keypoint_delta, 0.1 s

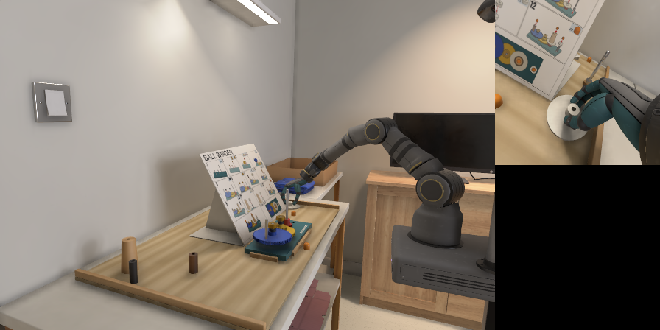R 182 361 1326, -15 93 -32, -91 0 42, 25, tips 13 20 104, 20 57 105, 5 58 105. Base. Camera 391, 0 15 99, 100 -1 0

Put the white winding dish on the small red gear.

R500500500493500503507500497t500503500i500495500m500495500
